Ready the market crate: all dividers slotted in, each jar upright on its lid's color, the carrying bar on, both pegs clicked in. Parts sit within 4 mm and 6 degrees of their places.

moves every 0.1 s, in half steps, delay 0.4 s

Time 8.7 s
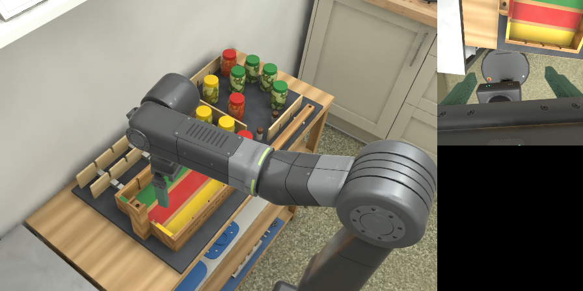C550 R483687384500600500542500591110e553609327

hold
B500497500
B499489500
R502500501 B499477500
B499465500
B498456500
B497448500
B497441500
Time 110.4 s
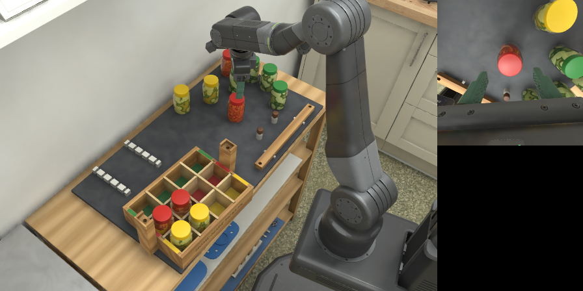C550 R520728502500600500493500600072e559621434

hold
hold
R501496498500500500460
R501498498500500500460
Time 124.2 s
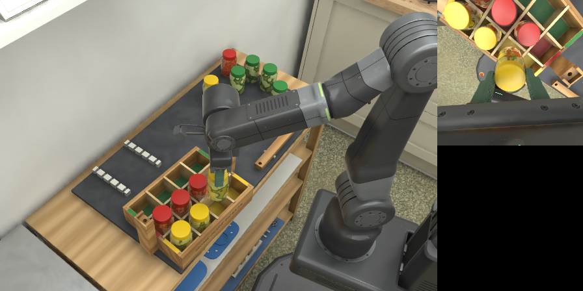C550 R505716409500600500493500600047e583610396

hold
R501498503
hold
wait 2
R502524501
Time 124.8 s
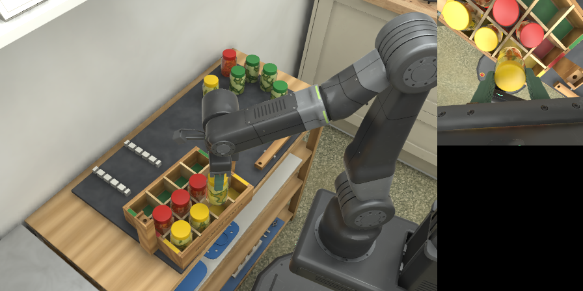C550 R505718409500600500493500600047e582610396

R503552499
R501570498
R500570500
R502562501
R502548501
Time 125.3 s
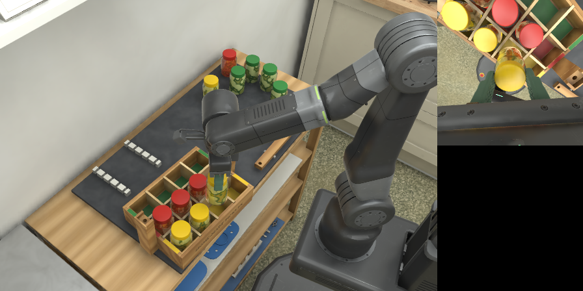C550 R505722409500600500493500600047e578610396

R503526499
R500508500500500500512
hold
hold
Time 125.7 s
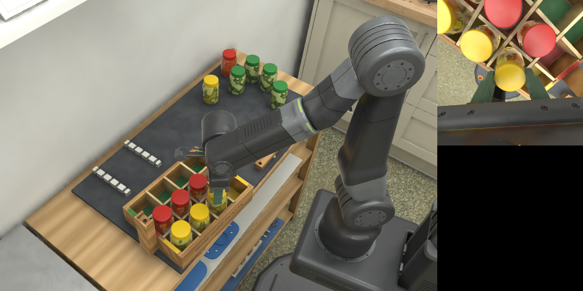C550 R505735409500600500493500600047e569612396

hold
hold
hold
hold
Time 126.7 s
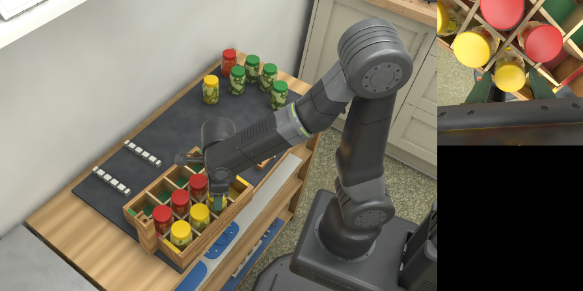C550 R505739409500600500493500600059e566612396

R496452587
R495480603
R495498607
R497510608
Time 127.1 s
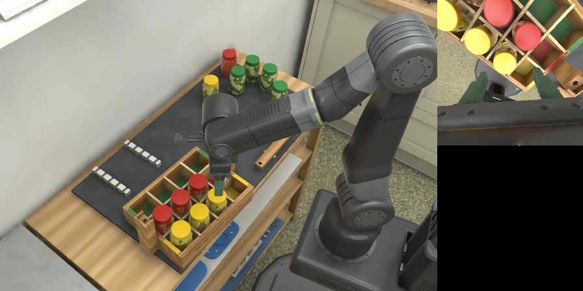C550 R505721413500600500493500600072e579610397

R497516608
R496518610
R496518610
R497518608
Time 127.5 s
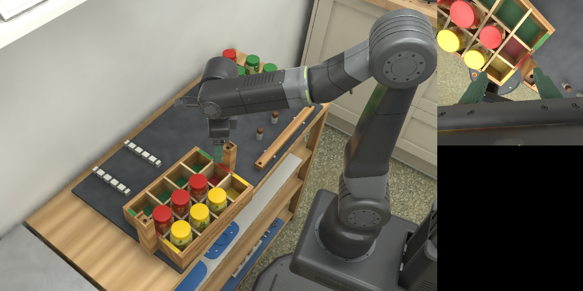C550 R503715436500600499493501600072e575611402

R497518608
R497518608
R498518607
R498518607
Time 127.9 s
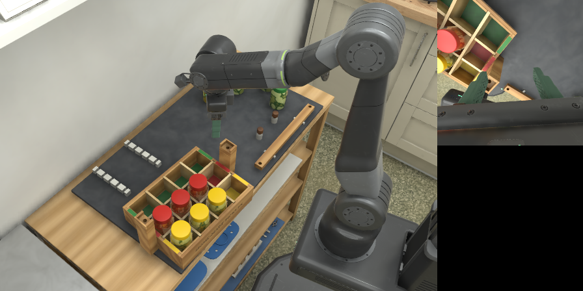C550 R502718459500600499493501600072e564614412

R498516607
R498516607
R498516607
R496516606
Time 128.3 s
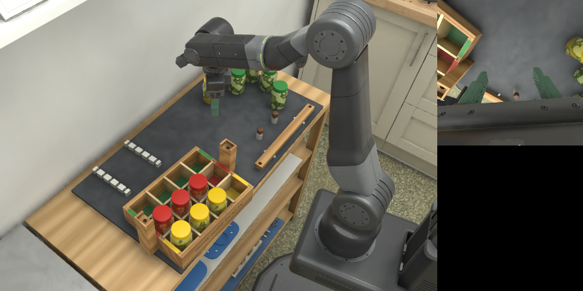C550 R501722479500600499493501600072e557618421

R498514602
R499512586
R498508564
R499504532
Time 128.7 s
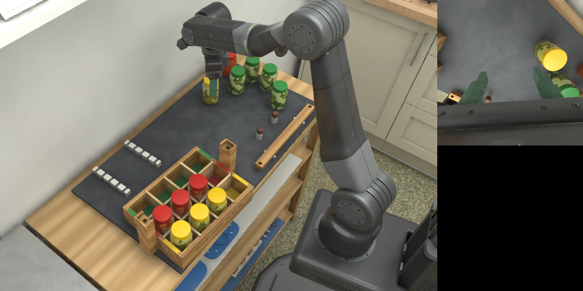C550 R500725503500600499493501600072e550626436

hold
R501498498
hold
hold
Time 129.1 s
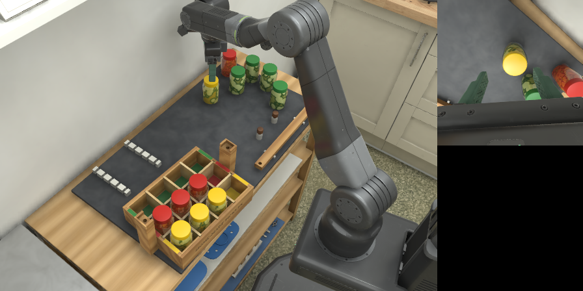C550 R500728522500600499493501600072e545635449

hold
hold
hold
R501496494
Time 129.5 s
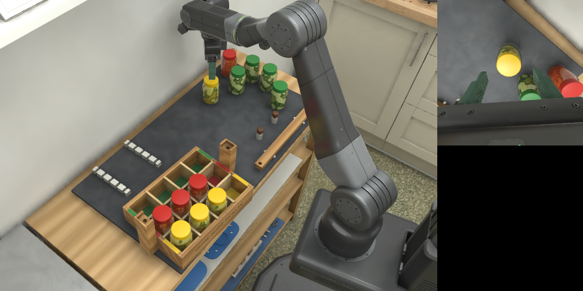C550 R500729524500600500493500600072e544636450

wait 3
R500530496500500500492
R500558496
R501560498
R501542498
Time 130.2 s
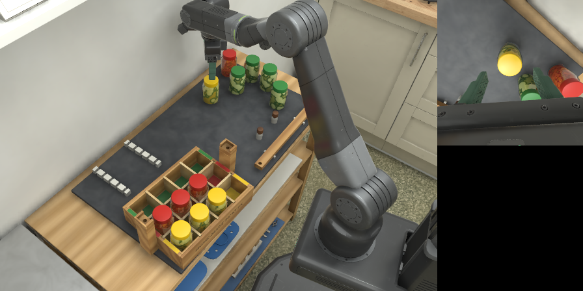C550 R500728523500600500493500600072e545636449

R502522497
R501506498
R501498498
R501498498502500501460
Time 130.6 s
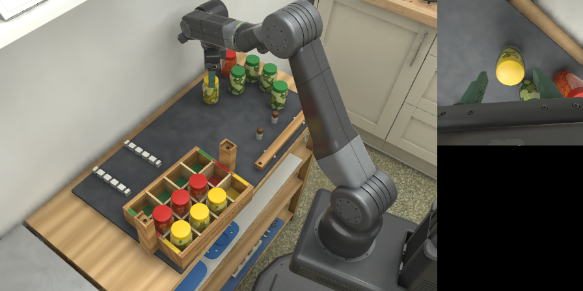C550 R500738523500600499493501600072e542638452

R499498497502500501460
R502498497500500500460
R502498497500500500490
R502498497500500500490
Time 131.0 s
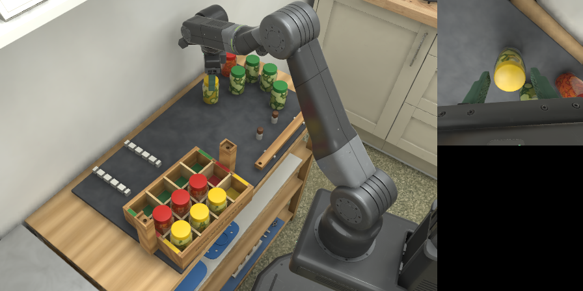C550 R500741523500600500493500600064e542639452

R502498497498500499490
hold
hold
R500498496500500500500
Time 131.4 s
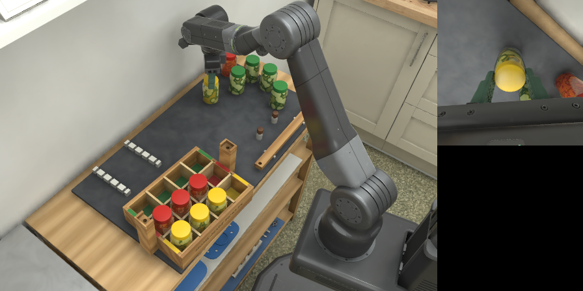C550 R500741523500600500493500600047e542639452

hold
hold
hold
R501476498
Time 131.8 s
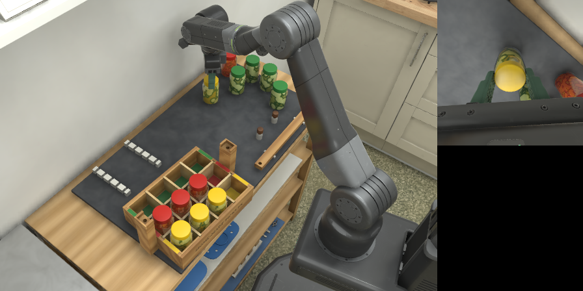C550 R500741523500600500493500600047e542639452

R501450498
R501418498
R501402494
R505400473
R508414449
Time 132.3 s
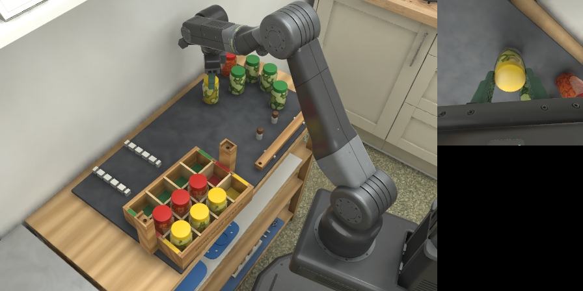C550 R500740523500600500493500600047e542639452

R512438420
R515460403
R515472396
R516476395
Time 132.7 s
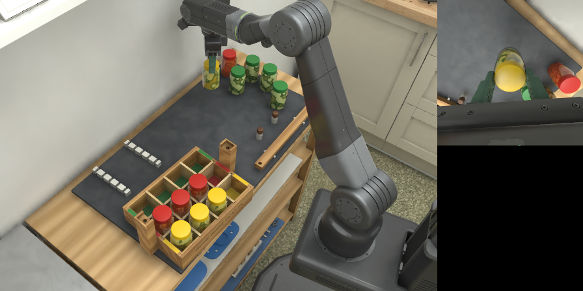C550 R500721521500600500493500600047e547633446

R516476395
R519476394
R517476396
R516476395
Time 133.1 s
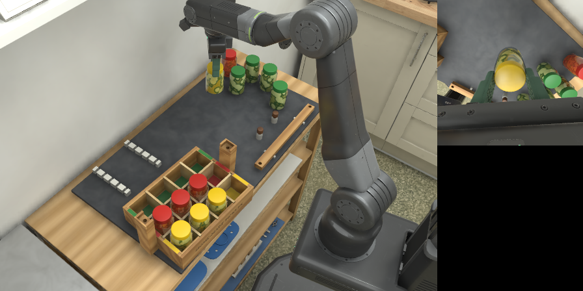C550 R503712502500600500493500600047e555622431

R516476395
R517476396
R517476396
R516478395
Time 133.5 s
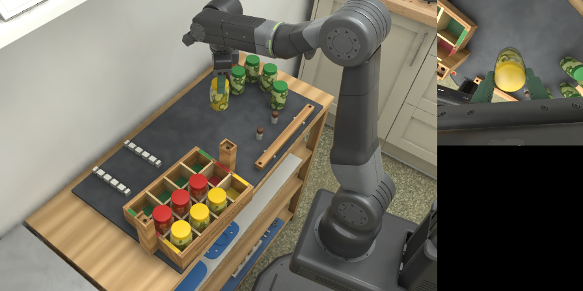C550 R506707480500600500493500600047e565614416

R516480395
R516482395
R516496397
R516516402
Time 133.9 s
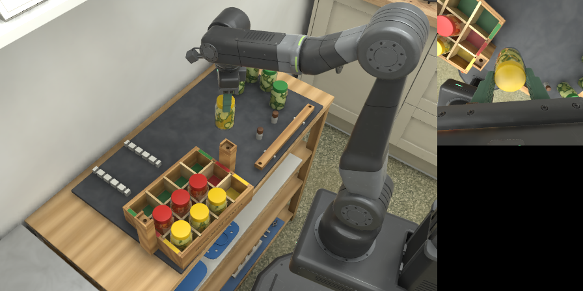C550 R510702454500600501493499600047e582610402

R511546417
R507570439
R504574467
R501562487
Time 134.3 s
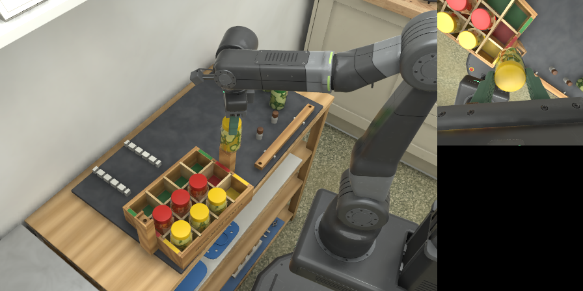C550 R513700435500600501493499600047e592609397

R499534497
R500510500
hold
hold
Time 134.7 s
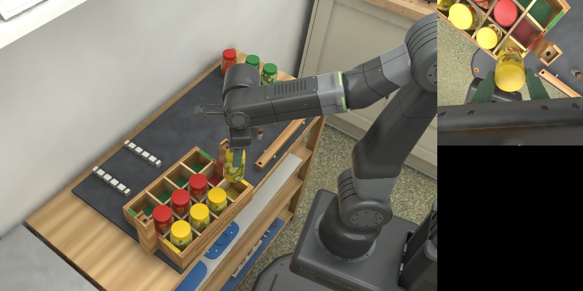C550 R515713421500600500493500600047e592609397

hold
hold
R502498501
R501498503
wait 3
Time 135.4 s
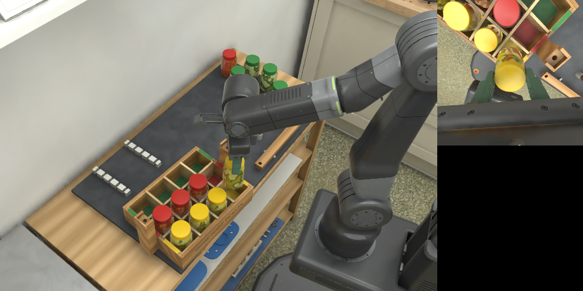C550 R515718421500600500493500600047e589609397

R503524499
R503552499
R500570500
R500572500
R503562499
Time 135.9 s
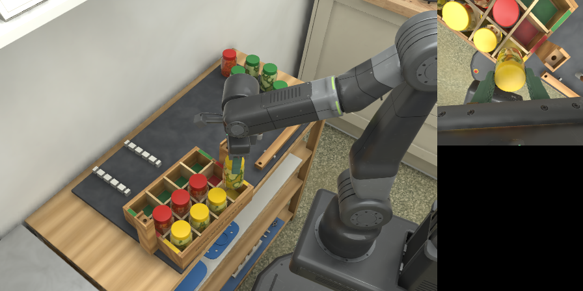C550 R515718421500600500493500600047e589609397

R503546499
R500526500
R500510500500500500512
hold
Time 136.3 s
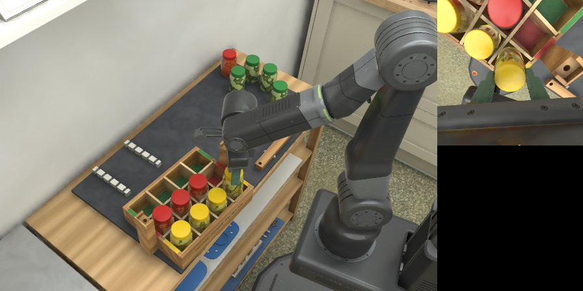C550 R515732421500600500493500600047e579610398

hold
hold
hold
hold
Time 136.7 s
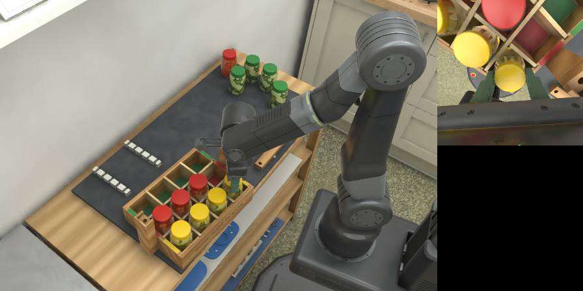C550 R515739421500600500493500600047e573611399

R502462501
R503426502500500500513
R507406511
R512410526
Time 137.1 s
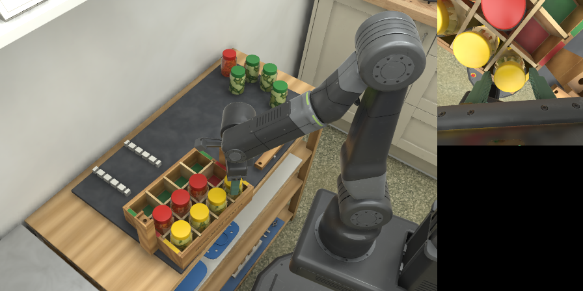C550 R515739421500600500493500600059e573611399

R525440558
R536476586
R541502601
R543512602
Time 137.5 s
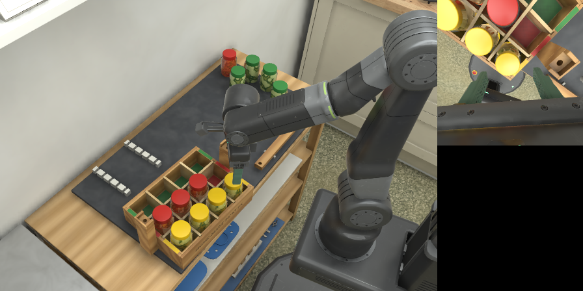C550 R516723423500600500493500600072e584609398

R543514602
R543514602
R545514603
R545514603
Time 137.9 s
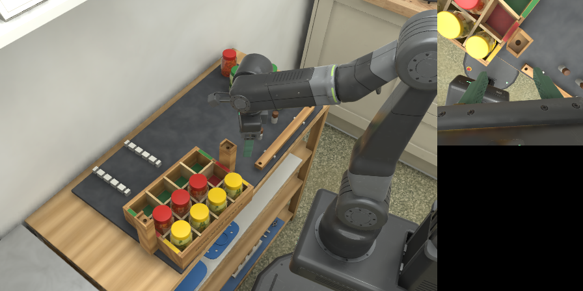C550 R524719441500600499493501600072e589609398

R545514603
R543514602
R543514602
R545514603
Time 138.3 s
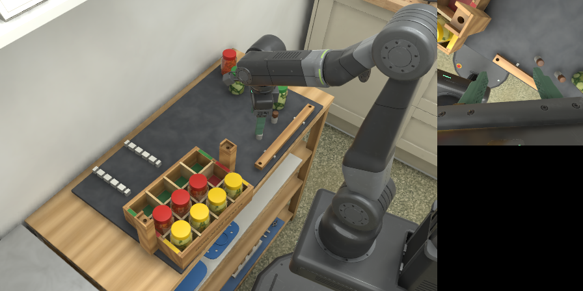C550 R533721463500600499493501600072e583610404

R545514603
R543514602
R544514600
R543514597
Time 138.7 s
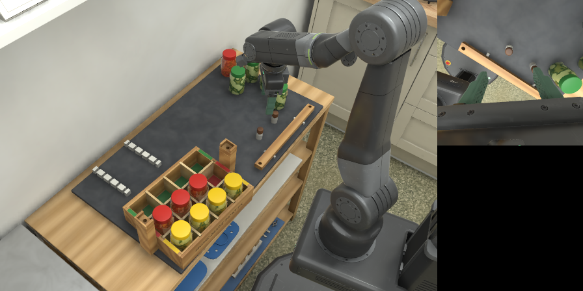C550 R542724485500600499493501600072e577612415

R536512583
R527508563
R515504533
R506500509
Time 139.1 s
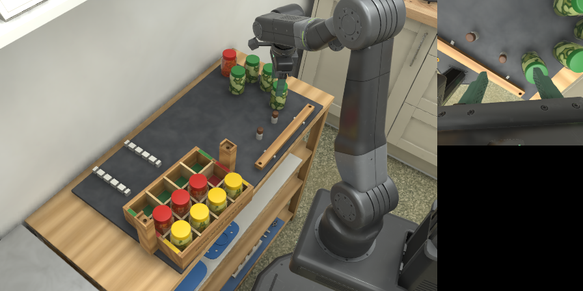C550 R552727509500600499493501600072e573618435

hold
hold
hold
hold
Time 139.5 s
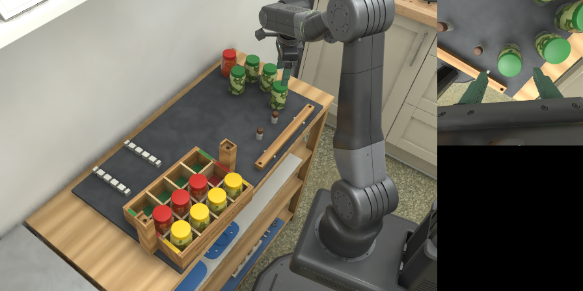C550 R556729518500600499493501600072e572621441

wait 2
R500498496
hold
R499498497
hold
R499504497500500500492
R499528497
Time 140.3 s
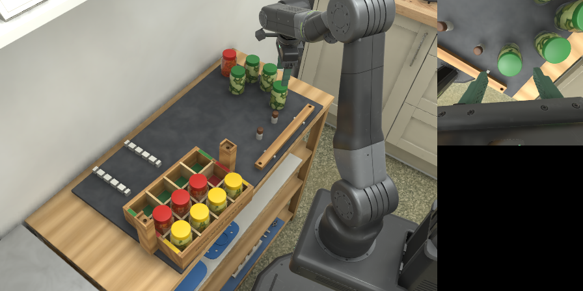C550 R556729518500600500493500600072e573621441

R499554497
R501558498
R501544498
R501522498
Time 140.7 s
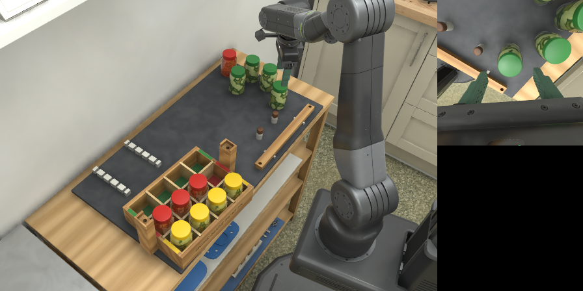C550 R556730518500600500493500600072e572621441

R499506497
hold
R501498498500500500460
R501498498500500500460
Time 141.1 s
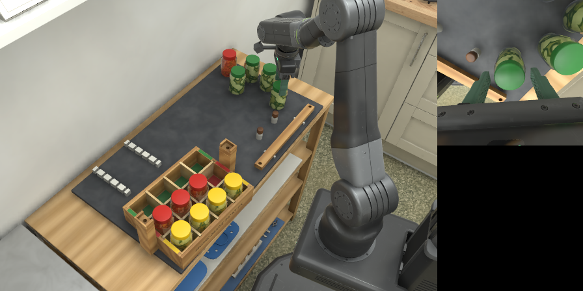C550 R556741518500600500493500600064e570624447

R501498498500500500460
hold
R499498497502500501460
R499500497502500501490
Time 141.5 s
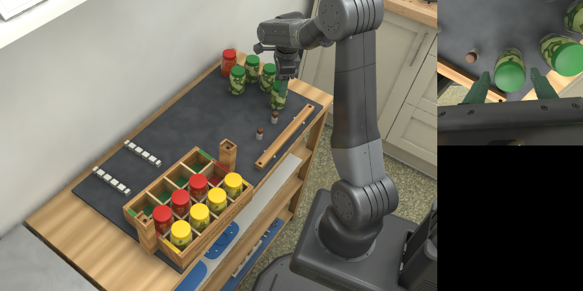C550 R556741518500600500493500600064e570624447

R499498497500500500490
R501498498500500500490
hold
hold
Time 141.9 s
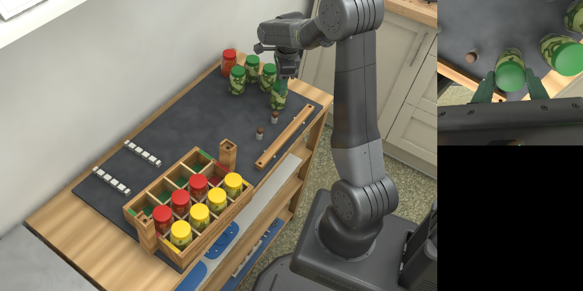C550 R556741518500600500493500600047e570624447

hold
hold
hold
R499476497
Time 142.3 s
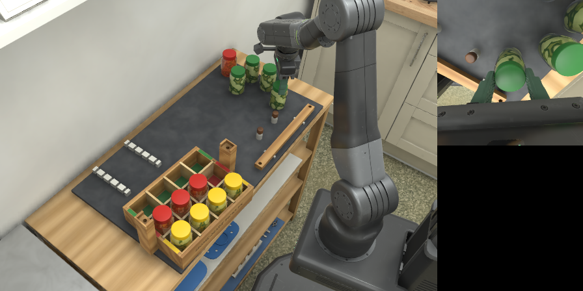C550 R556741518500600500493500600047e570624447

R499448497
R498416496
R493400489
R473414464
R451440439
R435468422
R428484418
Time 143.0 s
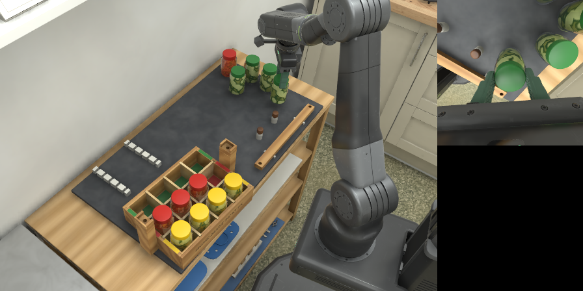C550 R556731518500600500493500600047e572621442

R426494414
R426494414
R428494415
R428494415
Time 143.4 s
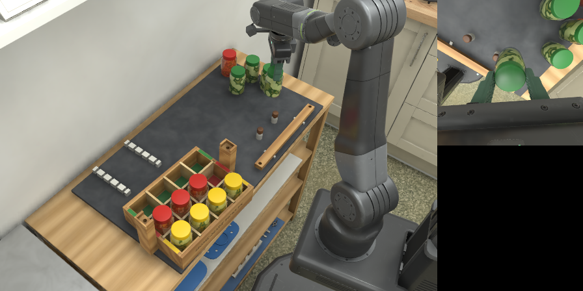C550 R546718507500600500493500600047e573616429

R427494413
R427492413
R428494415
R428494415
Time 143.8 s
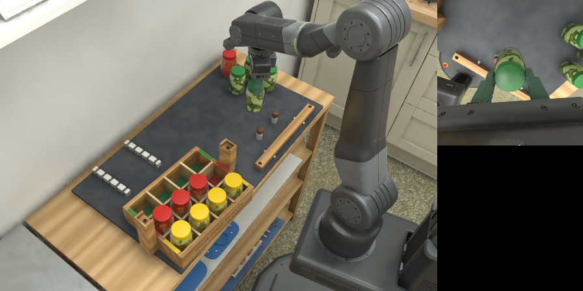C550 R530717489500600501493500600047e572613419

R426494414
R426494414
R428494415
R427494417
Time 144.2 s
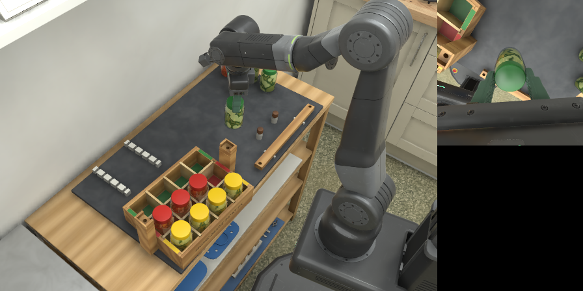C550 R515716470500600501493499600047e571612412

R427494417
R426494414
R426494414
R427494417
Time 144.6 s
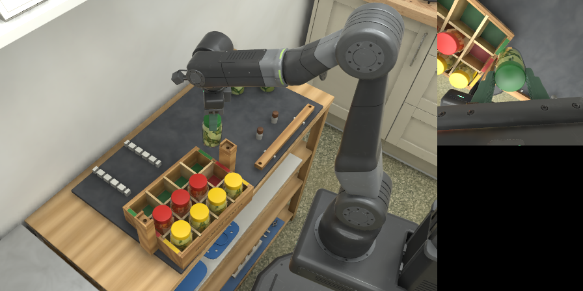C550 R499715452500600501493499600047e567613407

R427494417
R428496415
R428500415
R430506419
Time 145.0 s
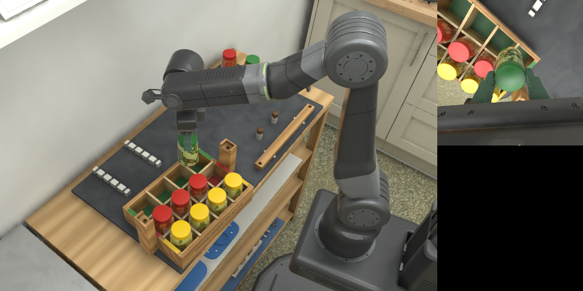C550 R483714434500600501493499600047e560614403

R444516435
R460522454
R480514478
hold
